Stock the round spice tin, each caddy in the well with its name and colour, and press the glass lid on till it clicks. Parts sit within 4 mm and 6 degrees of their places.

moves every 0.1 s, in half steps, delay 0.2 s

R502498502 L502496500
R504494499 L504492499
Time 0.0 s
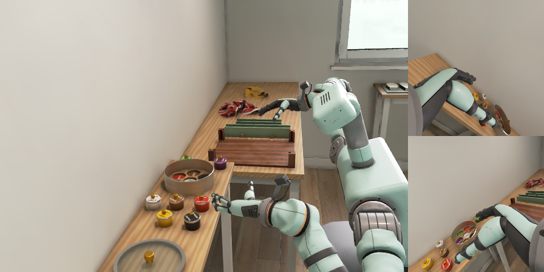C522 R547619573417542463462506592081t513490603i518589604m503590605e628615630 L509630464479501598595477521081t513510603i518411604m503411605e574670378

R506484499e510484496 L506484499e508478497
R508472501500500502500e515468495 L506472499500500502500e515458493
R508462501e521452492 L508462499e519446495
R508456499e526440487 L508454501e517438495
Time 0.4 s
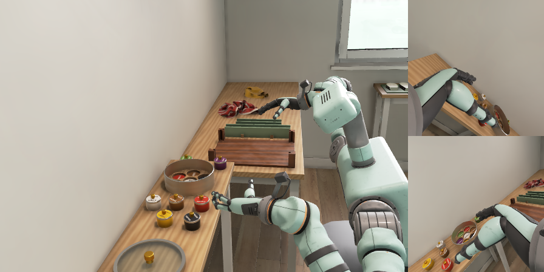C522 R547617573417542463462506592081t513490603i518589604m503590605e629614629 L509628464479501598595477521081t513510603i518411604m503411605e575668377

R506450499e528436485 L504448499e515430495
R502444502e530434483 L502446500e513428496
R500452502e528436483 L500454500e513434496
R502460502500500502500e524440486 L502458500e513442496
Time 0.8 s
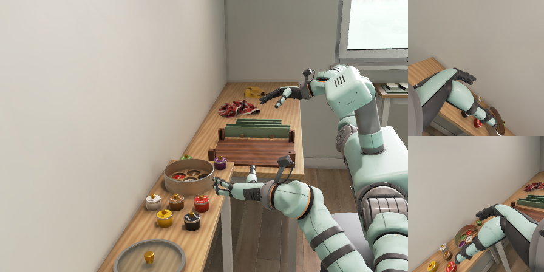C522 R548606573417541463462505592081t513490603i518589604m503590605e634602627 L511617464479500598595478520081t513510603i518411604m503411605e579654376

R502456502e524438484 L502456500e512440498
R502454500e523436482 L502454502e510438498
R502460500e521440482 L502458502e510444498
R502462502e518444485 L502462500e510448498
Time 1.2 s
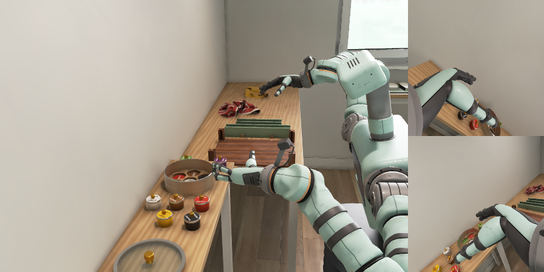C522 R548596573416541464462505592081t513490603i518589604m503590605e640588623 L510608464479500598595478520081t513510603i518411604m503411605e582640375

R502460502e518442485 L500460500e510446498
R502456502e517440483 L500456500e510442498
R502458502e515442483 L502460500e510446498
R502460502e513444484 L502460500e508448499
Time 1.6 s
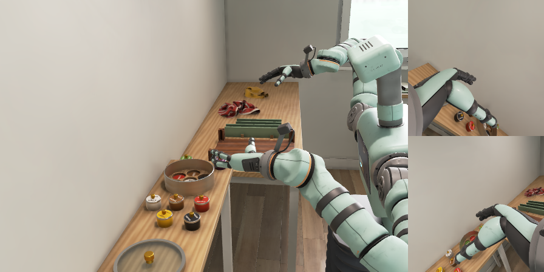C522 R548588573416541463462505592081t513490603i518589604m503590605e645575620 L510599464479500598595478520081t513510603i518411604m503411605e584628375

R502460502500500498500e511444484 L502458502e506448499
R502460502e512444486 L502458502e506446499
R500458502e511444484 L500458500e506446499
R500460502e510446484 L500460500e506450499
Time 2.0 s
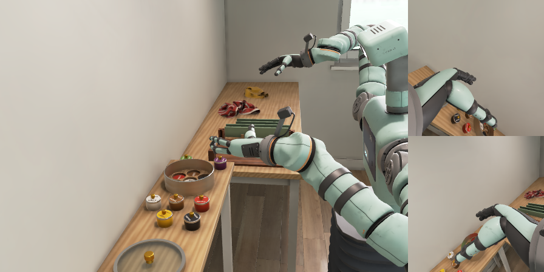C522 R548579573417542463462506592081t513490603i518589604m503590605e648562616 L510590464479500598595478520081t513510603i518411604m503411605e585616375

R502460500e508448487 L502460500e504452499
R502460500e508448487 L502460502e504452499
R500460502e508448487 L502460502e504452499
R500464502e506450487 L500466500e504456499
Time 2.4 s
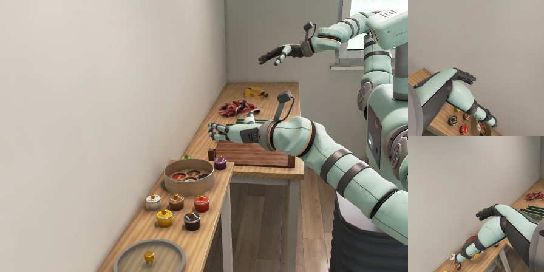C522 R547570573417542463462506592081t513490603i518589604m503590605e651550613 L510582464479501598595478521081t513510603i518411604m503411605e587604375

R502474502e504450489 L500474500e502464500
R502484502e503464491 L500482502500500498500
hold
R500498502500500498500
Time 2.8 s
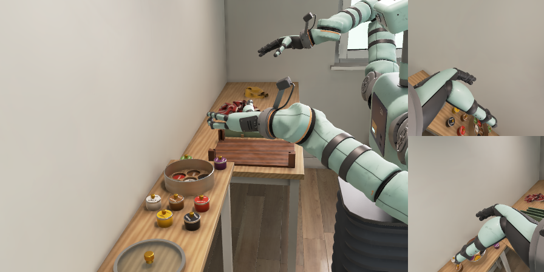C522 R547564573417542463462505592081t513490603i518589604m503590605e652538610 L509575464479501598595478521081t513510603i518411604m503411605e588595375

hold
hold
hold
B501500501
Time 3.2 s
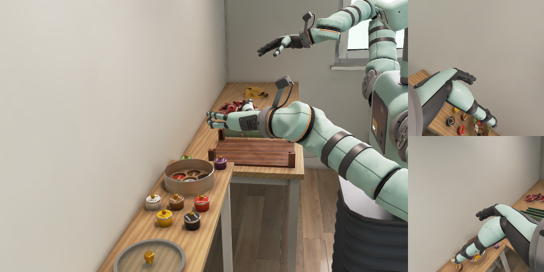C522 R547564573417542463462506592081t513490603i518589604m503590605e652536609 L509576464479501598595477521081t513510603i518411604m503411605e587594375

B504499509
B509498522
B516496536
B522495548
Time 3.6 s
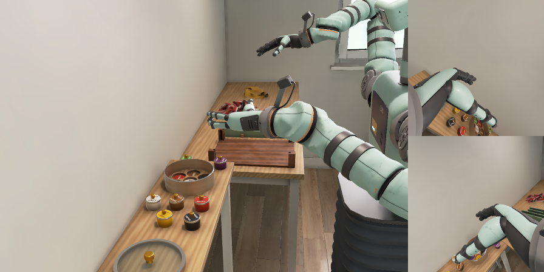C522 R545564572418542462460506592081t513490603i518589604m503590605e650536610 L510575462477501597595477522081t513510603i518411604m503411605e588594374

B526494558
B529494565
R498498500 B532494570
B532494571
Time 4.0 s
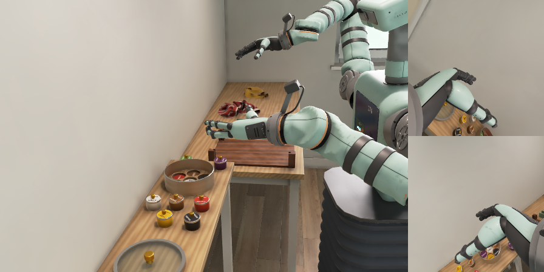C522 R525564561425542449446506584081t513490603i518589604m503590605e626536614 L507575447462501593590477537081t513510603i518411604m503411605e598594373

B531493570
B529494565
B526495557
B521496546
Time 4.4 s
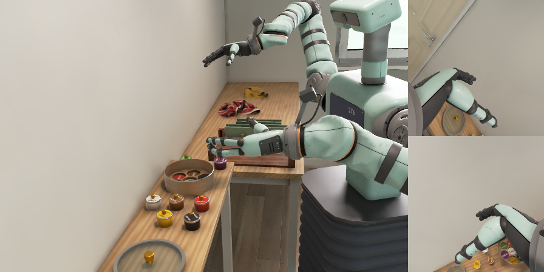C522 R501564541438542434429506571081t513490603i518589604m503590605e589536615 L508576426443501582580477556081t513510603i518411604m503411605e614594373

B515496534
B509497521
hold
hold
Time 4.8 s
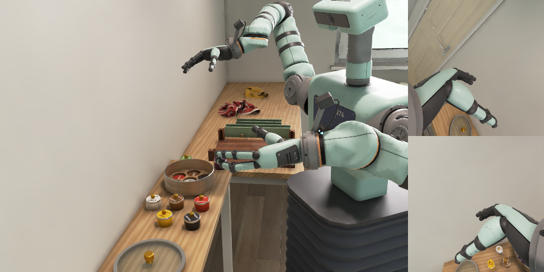C522 R489564526447542427421506561081t513490603i518589604m503590605e564537611 L511576413433501574572477565081t513510603i518411604m503411605e624593375

hold
hold
hold
hold
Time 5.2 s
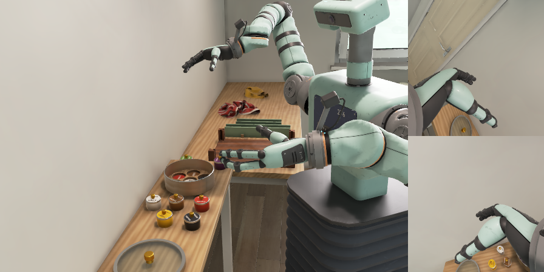C522 R490564526447542426421506560081t513490603i518589604m503590605e562537610 L513575413432501574572477566081t513510603i518411604m503411605e625593375

hold
hold
hold
hold
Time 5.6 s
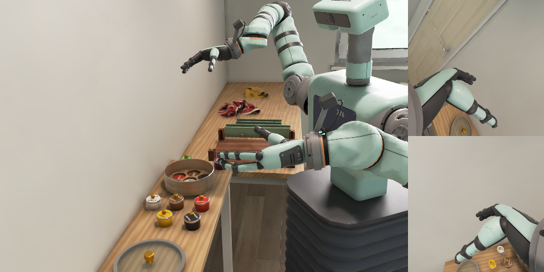C522 R489564526447542426421506560081t513490603i518589604m503590605e562536610 L512576413432501574572477566081t513510603i518411604m503411605e625594375

Rm500498500
Ri498500500m500483498
Ri496500500m500460486
Ri496500500m501453466
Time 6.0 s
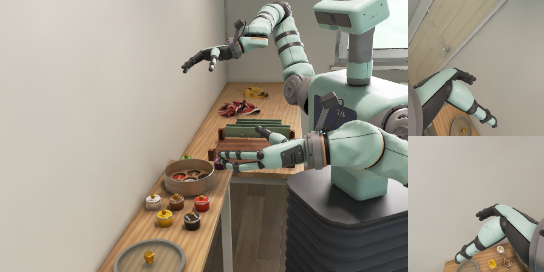C522 R489564526447542426421506560081t513490603i518589604m503588605e562536610 L512575413432501574572477566081t513510603i518411604m503411605e625594375

Ri497500500m502467462
Rm501487473
hold
Rm500500496
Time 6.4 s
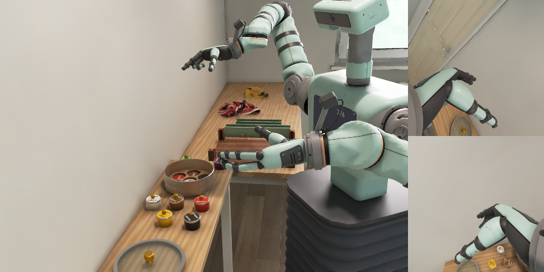C522 R489564526447542426421506560061t513490603i513589604m505537570e562536610 L512575413432501574572477566081t513510603i518411604m503411605e625594375

hold
R502498502498500498500
R504502499491498493500
R505508495477496486500e496510511
R509512490463496474500e494514515
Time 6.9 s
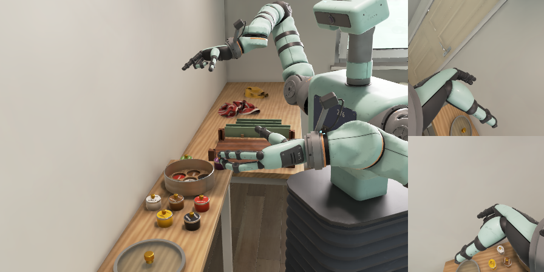C522 R489564526447542426421507560061t513489603i513589604m505537563e562537610 L512575413432501574572477566081t513510603i518411604m503411605e625593375

R514512486449494464500e490524524
R519510481434492454500e485532531
R522506476419492443500e479540534
R526494471407492430500e475548535
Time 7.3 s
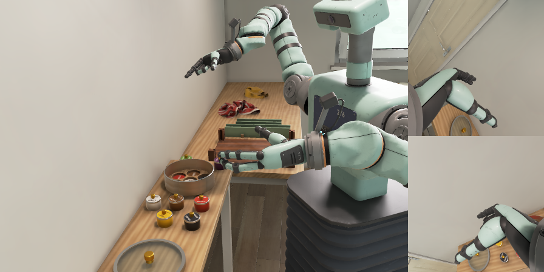C522 R491566523457530415423537552061t513489603i513589604m505537563e560540614 L512575413432501574572477566081t513510603i518411604m503411605e625594375

R526478471395492420500e469556536
R520460476385492408500e464564537
R512446488377492397500e461570533
R496436503369490386500e456578530
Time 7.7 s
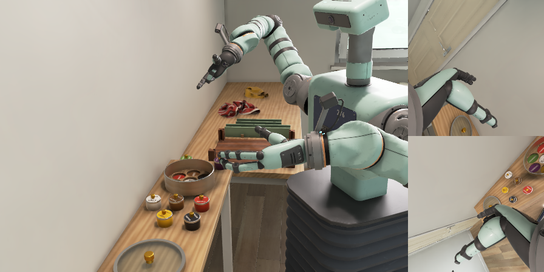C522 R497564516465484408457590501061t513489603i513589604m505537563e555550621 L512575413432501574572477566081t513510603i518411604m503411605e625594375

R477432520366488378500e449586523
R452442540365488373500e448590515
R432464552362484369500e446590505
R412498557364486369500e442590493
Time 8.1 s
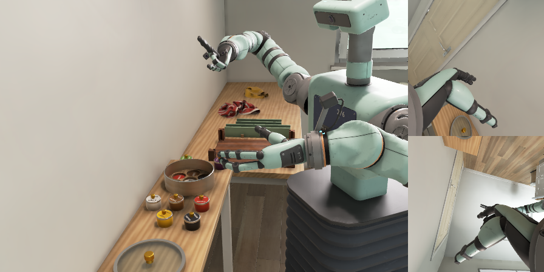C522 R494550518436449443531551420061t513489603i513589604m505537563e545566627 L512575413432501574572477566081t513510603i518411604m503411605e625593375

R404536555368488368500e445588489
R406574544377492373500e448582478
R415608526386500377500e446580470
R436632507399506381500e447576460
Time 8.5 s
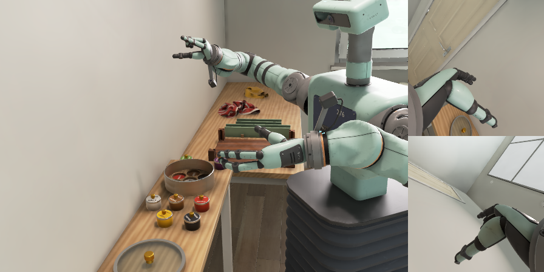C522 R474551530405493469526426437061t513489603i513589604m505537563e534585627 L512575413432501574572477566081t513510603i518411604m503411605e625593375

R462646488416510388500e452568457
R487646474433514400500e458558456
R509638466448516409500e462552454
R526624461464516419500e463544451
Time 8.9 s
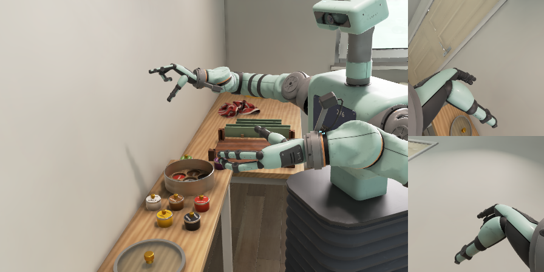C522 R460581532424547455444417508061t513489603i513589604m505537563e523602619 L512575413432501574572477566081t513510603i518411604m503411605e625593375

R536606461476514431500e468536453
R541584467484512444500
R540566473490510455500
R537550480496506464500
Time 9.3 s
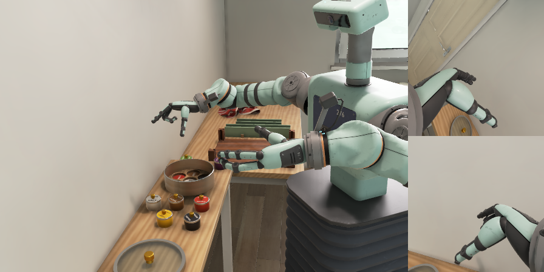C522 R465610523455569444411471535061t513489603i513589604m505537563e516612609 L512575413432501574572477566081t513510603i518411604m503411605e625593375

R528534485500504476500
R517518491500502486500
R508506499
R504498501500500498500
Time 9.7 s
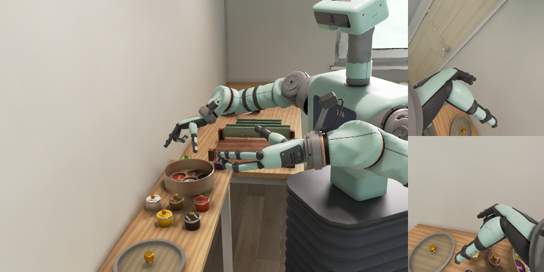C522 R473623517472577443409497541061t513489603i513589604m505537563e512616602 L512575413432501574572477566081t513510603i518411604m503411605e625593375

hold
hold
hold
hold
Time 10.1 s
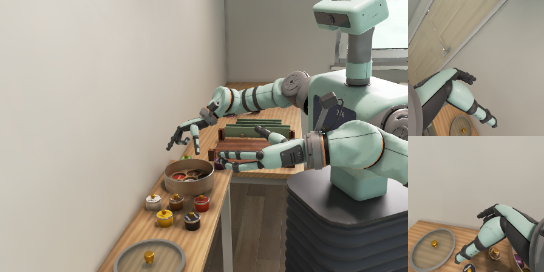C522 R474624517474578443409500542061t513489603i513589604m505537563e512616602 L512575413432501574572477566081t513510603i518411604m503411605e625593375

hold
R503496504
hold
R503496504
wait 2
R510504523498498500500t500503501i500497501
R516516546496496501500t500509501i500491501
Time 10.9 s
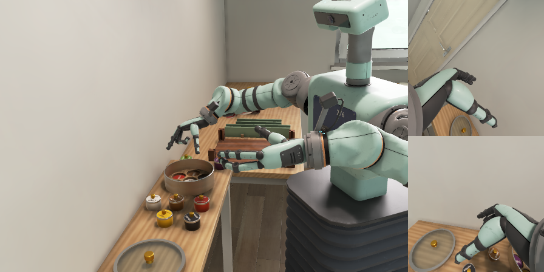C522 R474623517474578443409500542061t513489603i513589604m505537563e512616602 L512575413432501574572477566081t513510603i518411604m503411605e625593375

R511540555494496503500t500511501i500489501
R501562555492496503500t500512500i500487500
R502574548492494503500t500511500i500488500
R509580543492494503500t500512500i500487500
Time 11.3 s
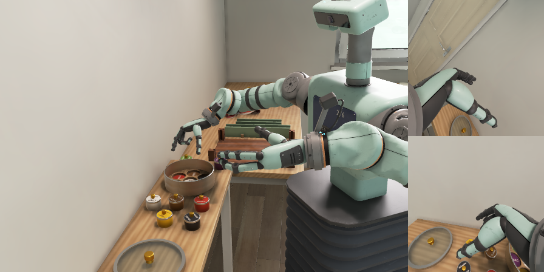C522 R476628525474576440408500540048t513497605i513580605m505537563e521618612 L512575413432501574572477566081t513510603i518411604m503411605e625593375

R519582539492496503500t500513500i500487500
R527582538494496503500t500511500i500493500
R530578535494494503500t500508500i500495500
R529574530492494503500t500501499i500495499
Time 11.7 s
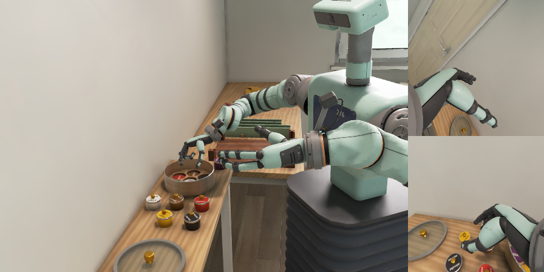C522 R478646535475572435407500536026t513512605i513564605m505537563e538624623 L512575413432501574572477566081t513510603i518411604m503411605e625593375

R520568525492496501500t501512497i502483496m500500498
R512560520492496501500t499500500i499500500m501500500
R507548515494496503500t501511498i501493498m500500499
R506534511496496503500t500497501i499507502m500500501
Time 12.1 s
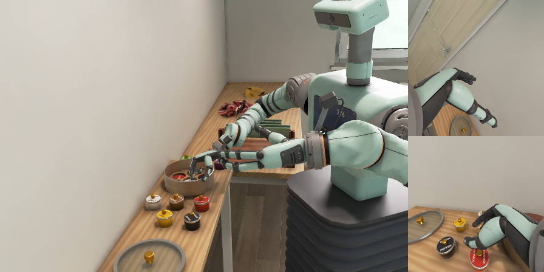C522 R483663541477568430405500532013t513520604i514555604m505537562e554629628 L512575413432501574572477566081t513510603i518411604m503411605e625593375

R503518506t500497501
hold
hold
hold
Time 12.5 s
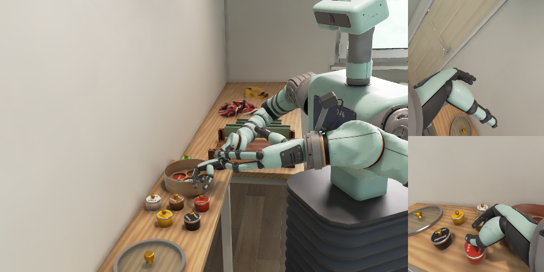C522 R484671544478565428404500529011t513523604i513556605m505537562e559632628 L512575413432501574572477566081t513510603i518411604m503411605e625593375

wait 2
R500496500498500500500
hold
R502496500
hold
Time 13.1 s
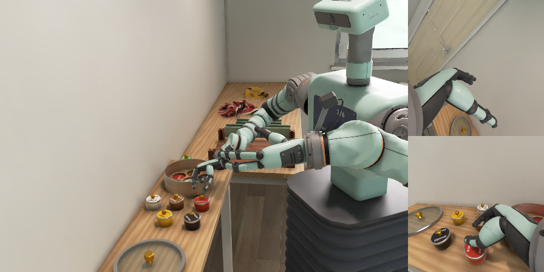C522 R484671543478565427404500529015t513520605i513558606m505537562e559632627 L512575413432501574572477566081t513510603i518411604m503411605e625593375

hold
R503516504
R505534507e509512494
R505538505e509514492
R503532504e509516490
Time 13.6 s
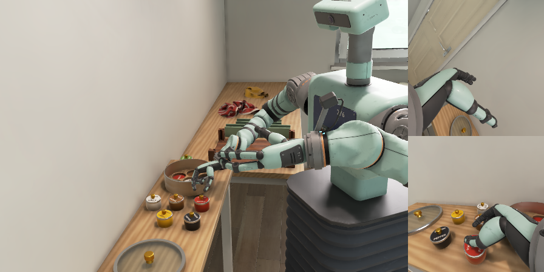C522 R484674544478565427404500529015t513520605i513558606m505537562e560633627 L512575413432501574572477566081t513510603i518411604m503411605e625593375

R500520502e507512493
R500508502e504506497
Re500502500
hold
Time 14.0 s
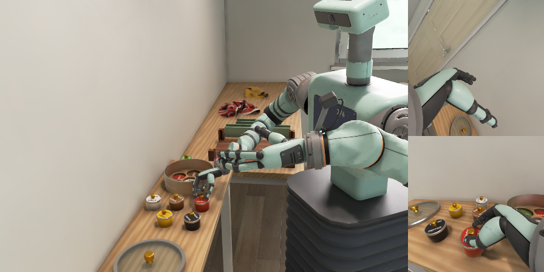C522 R485680544478565427404500529015t513520605i513558606m505537562e562636625 L512575413432501574572477566081t513510603i518411604m503411605e625593375

hold
hold
R502500502t500506500i500495500
R502504502
Ri500494500
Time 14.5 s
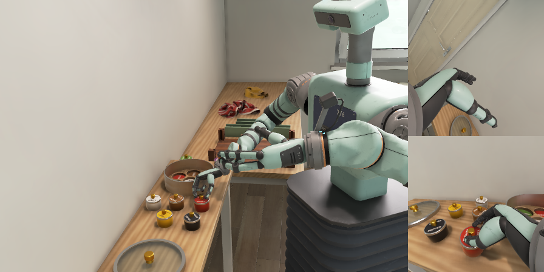C522 R485681544478565427404500529015t513520605i513558606m505537562e562637625 L512575413432501574572477566081t513510603i518411604m503411605e625593375

Rt500505500i500494500
Ri500494500
Rt499501500i500494500
Rt500504498i501495498
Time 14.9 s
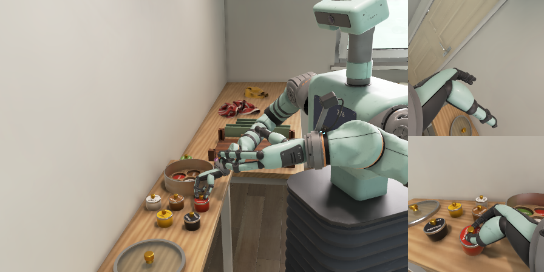C522 R485681544478565427404500529006t513526605i513552606m505537562e562637625 L512575413432501574572477566081t513510603i518411604m503411605e625593375

Rt500509497i501491496m500500497
Rt501514496i502488495
R502494500t500509497i501492497
R502476502t500506498i501495498m500500497
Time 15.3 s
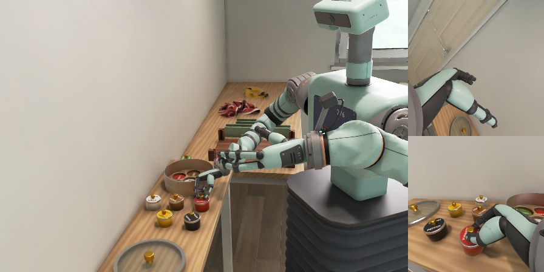C522 R485681544478565427404500529004t513526604i513549606m505537562e562637625 L512575413432501574572477566081t513510603i518411604m503411605e625593375

R501454504500504500500
R498434512500514500500m500500497
R494422525500526500500
R485428545500532500500t501508498i501493498m500500497e510484511
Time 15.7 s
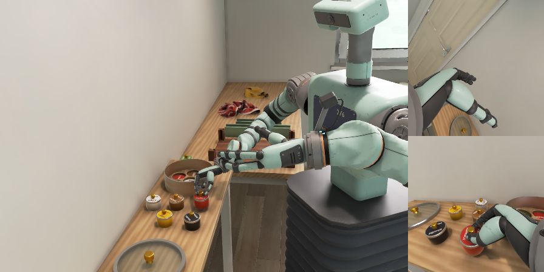C522 R485677545477565428405500530004t513527604i513550605m505537558e561635627 L512575413432501574572477566081t513510603i518411604m503411605e625593375

R478444564500534500500t501509498i501491498e510482512
R472462576500534502500t501510497i501490497m500500498e516488510
R470476578500536502500t501511497i502489496m500501498e515496506
R470484578500536500500t501512496i502488495
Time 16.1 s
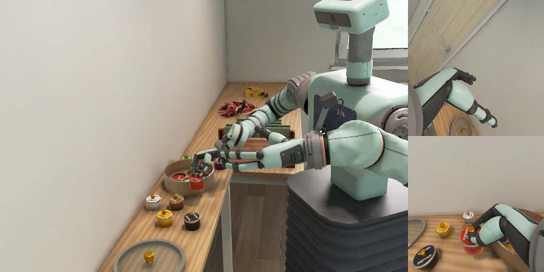C522 R481662555462565435414500551004t513527604i513550605m505537555e563631629 L512575413432501574572477566081t513510603i518411604m503411605e625593375

R470492578500536500500
R470496576500536502500e509516492
R470498576500536502500e510530484
R470502578500536500500e510544474
